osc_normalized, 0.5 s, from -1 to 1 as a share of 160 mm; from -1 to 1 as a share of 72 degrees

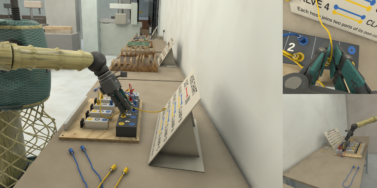R 693 -439 113, 54 -7 -84, -13 -99 0, 12. Base. Camera 748 -1374 501, 1 94 -33, 100 -1 3

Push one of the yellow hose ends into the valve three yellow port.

[-0.008, -0.001, -0.081, -0.001, -0.017, 0.001, 0.87, 0.000, 0.000, 0.000]
